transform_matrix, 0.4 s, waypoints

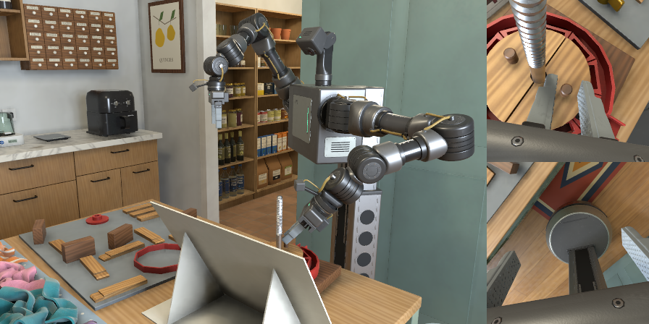R 453 -11 354, 0 0 -100, 0 -100 0, 110. L 330 528 111, 60 -31 -74, -45 -89 0, 24. Base. Camera 645 1545 563, -18 -96 -22, -98 19 0
right matrix: 1.000 0.001 0.003 0.453 0.001 -1.000 0.000 -0.011 0.003 0.000 -1.000 0.354; gripper: 0.110
left matrix: 0.658 -0.454 0.600 0.330 -0.335 -0.891 -0.307 0.528 0.674 0.002 -0.739 0.111; gripper: 0.024
base: 0.000 0.000 0.000

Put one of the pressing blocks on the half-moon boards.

right matrix: 1.000 0.001 0.004 0.453 0.001 -1.000 0.000 -0.011 0.004 0.000 -1.000 0.355
left matrix: 0.658 -0.455 0.599 0.294 -0.335 -0.890 -0.309 0.521 0.674 0.002 -0.739 0.187
